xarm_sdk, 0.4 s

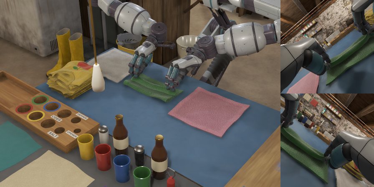R 697 210 838, 55 11 -83, 78 30 55, 0, tips 23 53 151, 29 72 154, 6 67 153. L 646 407 839, 54 11 -83, -84 -2 -55, 0, tips 23 -53 151, 30 -73 155, 6 -67 153. Base. Camera 1669 1528 1805, -50 -67 -55, -79 62 -3
right.set_servo_cartesian([697.4, 210.3, 838.5, 146.2, 4.5, 107.8])
right.set_gripper_position(0)
right.move_thumb(22.8, 52.9, 150.6)
right.move_index(29.3, 72.1, 154.3)
right.move_middle(5.8, 67.4, 153.1)
left.set_servo_cartesian([645.9, 407.4, 838.9, -146.7, 4.4, -85.5])
left.set_gripper_position(0)
left.move_thumb(23.1, -53.5, 150.6)
left.move_index(30.0, -72.9, 154.6)
left.move_middle(6.1, -67.4, 153.0)
base.move(0.0, 0.0, 0.0)

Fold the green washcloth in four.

right.set_servo_cartesian([697.2, 210.5, 837.8, 146.3, 4.5, 107.6])
right.move_thumb(24.8, 71.3, 142.8)
right.move_index(28.8, 55.4, 147.9)
right.move_middle(6.3, 61.7, 150.2)
left.set_servo_cartesian([645.7, 407.7, 837.3, -146.9, 4.3, -85.2])
left.move_thumb(24.4, -70.7, 143.7)
left.move_index(29.3, -54.5, 147.2)
left.move_middle(6.0, -62.6, 150.8)
